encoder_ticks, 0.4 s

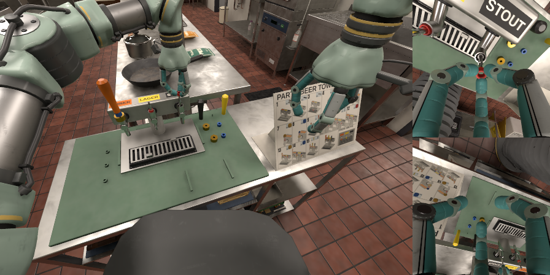R joints 131 49 -102 118 -97 117 108, 376 -230 1145, 0 0 -100, -17 99 0, 45, tips 0 -31 146, 26 16 146, -26 15 146. L joints 106 14 -98 61 -113 116 -4, 605 94 1062, 0 0 -100, 98 -21 0, 11, tips 0 13 146, 11 -7 145, -13 -7 146. Torso joints 350. Base. Head 0 48. Camera 105 -1 1383, 67 0 -75, 0 -100 0
3542,2605,886,3387,947,3379,3279,45,0,-31,146,26,16,146,-26,15,146,3258,2206,935,2739,763,3367,2000,11,0,13,146,11,-7,145,-13,-7,146,350,0,0,2048,2049,2593

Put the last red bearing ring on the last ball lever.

3542,2605,886,3387,947,3379,3279,45,0,-30,146,26,16,146,-26,15,146,3220,2216,940,2765,752,3328,2035,0,0,8,143,5,-3,142,-6,-3,142,350,0,0,2048,2049,2593
